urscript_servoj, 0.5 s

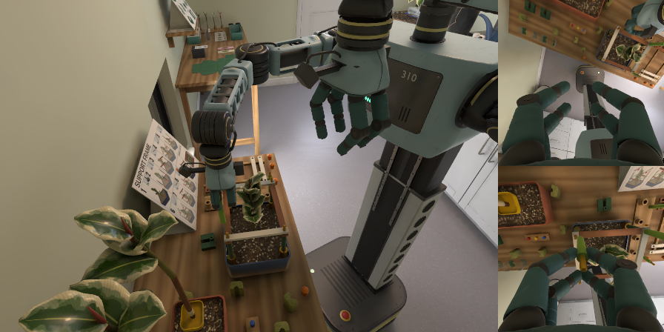R joints 90 15 -93 68 -89 88 -13, 549 -55 332, -1 -1 -100, -40 -92 1, 9, tips 19 -11 130, 19 14 131, -19 7 128, -19 -4 128. L joints 142 37 -109 98 -48 99 -32, 405 139 594, 0 0 -100, 0 -100 0, 30, tips 19 23 131, 19 -23 131, -19 -23 131, -19 23 131. Torso joints 821. Base. Camera 676 389 834, -31 -69 -65, -89 45 -6
servoj([1.5689, 0.2614, -1.6184, 1.1853, -1.5507, 1.5344, -0.2326]) # right
rq_move(235) # right
set_thumb([0.019, -0.011, 0.130]) # right
set_index([0.019, 0.014, 0.131]) # right
set_middle([-0.019, 0.007, 0.128]) # right
set_ring([-0.019, -0.004, 0.128]) # right
servoj([2.4774, 0.6388, -1.8990, 1.7081, -0.8422, 1.7291, -0.5647]) # left
rq_move(187) # left
set_thumb([0.019, 0.023, 0.131]) # left
set_index([0.019, -0.023, 0.131]) # left
set_middle([-0.019, -0.023, 0.131]) # left
set_ring([-0.019, 0.023, 0.131]) # left
set_torso([0.821])
set_base([0.000, 0.000, 0.0000])

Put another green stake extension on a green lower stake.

servoj([1.5420, 0.1237, -1.6256, 1.0488, -1.5715, 1.4988, -0.2894]) # right
rq_move(255) # right
set_thumb([0.019, 0.005, 0.122]) # right
set_index([0.019, -0.013, 0.117]) # right
set_middle([-0.019, -0.010, 0.118]) # right
set_ring([-0.019, 0.013, 0.117]) # right
servoj([2.4768, 0.6397, -1.8990, 1.7081, -0.8419, 1.7286, -0.5653]) # left
set_thumb([0.019, 0.023, 0.130]) # left
set_index([0.019, -0.023, 0.132]) # left
set_middle([-0.019, -0.023, 0.132]) # left
set_base([0.000, 0.000, -0.0002])
